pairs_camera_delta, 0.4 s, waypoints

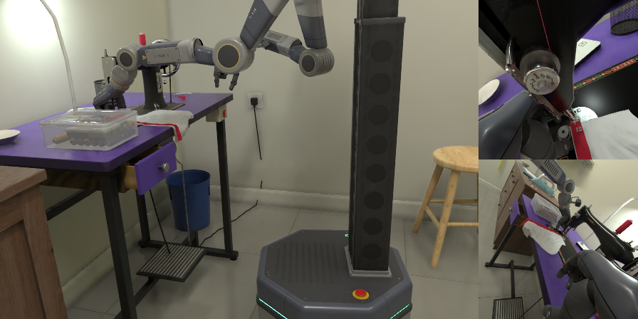R -54 -271 1570, -19 97 13, -77 -6 -63, 31, tips 15 15 124, 15 79 125, 6 44 74, -10 40 66, -21 39 60. L -388 -118 1342, 9 87 49, 98 2 -22, 16, tips 15 -26 124, 15 -71 126, 7 -44 66, -10 -42 59, -21 -41 54. Base. Camera 1067, -5 -95 -32

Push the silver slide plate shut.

R: position x=+0 y=+0 z=+0 rotation rx=-0.1 ry=+0.0 rz=+0.1 grip=+1 thumb thumb_x=+0 thumb_y=+0 thumb_z=+0 index index_x=+0 index_y=+0 index_z=+0 middle middle_x=+0 middle_y=+0 middle_z=-1 ring ring_x=+0 ring_y=+0 ring_z=+0 little little_x=+0 little_y=+0 little_z=+0 | L: position x=+31 y=-33 z=-27 rotation rx=-2.9 ry=-7.6 rz=+0.4 grip=-9 thumb thumb_x=+0 thumb_y=-4 thumb_z=+0 index index_x=+0 index_y=+6 index_z=-1 middle middle_x=+0 middle_y=+0 middle_z=+5 ring ring_x=+0 ring_y=+1 ring_z=+5 little little_x=+0 little_y=+1 little_z=+4 | base forward=+0 left=+0 turn_left=+0.0
